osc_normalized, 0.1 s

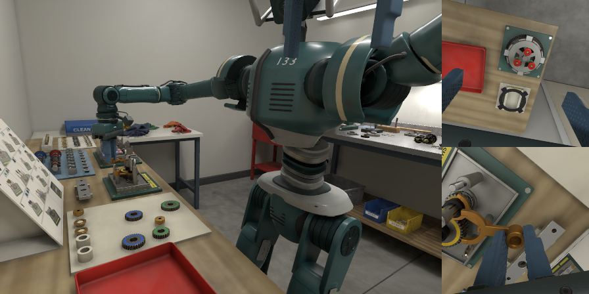R 444 -405 133, 0 1 -100, 64 77 0, 19. L 289 300 433, 0 0 -100, 0 100 0, 110. Base. Camera 564 515 379, -50 -83 -23, -86 51 3

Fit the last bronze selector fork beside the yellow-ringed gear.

[-0.032, -0.136, 0.027, 0.005, 0.001, -0.185, 1.00, 0.000, 0.000, 0.000, 0.000, 0.000, 0.000, -1.00, 0.000, 0.000, 0.000]
